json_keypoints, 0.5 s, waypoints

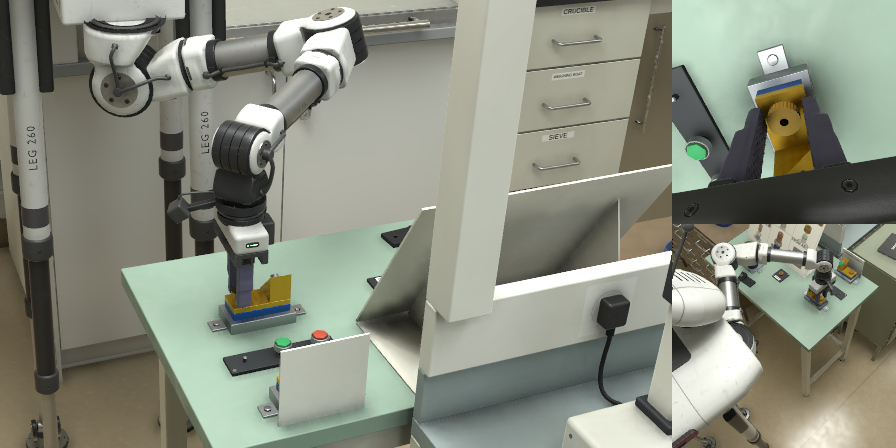R 691 74 54, 0 1 -100, -100 -3 0, 31. Camera 1990 -285 908, -82 31 -48, 33 94 5
{"arm": {"points": [690.9, 73.7, 173.9, 716.1, 75.0, 53.9, 665.3, 73.7, 53.9]}}

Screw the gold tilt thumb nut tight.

{"arm": {"points": [691.0, 74.2, 174.1, 709.5, 73.7, 54.0, 671.7, 75.7, 54.1]}}
